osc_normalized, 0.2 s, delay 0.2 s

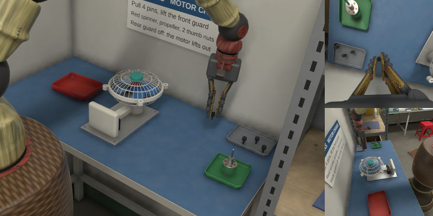R 684 -128 897, -2 2 -100, -51 86 3, 11. Base. Camera -216 -705 1565, 63 56 -54, 70 -71 9

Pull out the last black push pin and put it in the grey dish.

[0.157, -0.160, -0.089, 0.004, 0.005, -0.200, 1.00, 0.000, 0.000, 0.000]
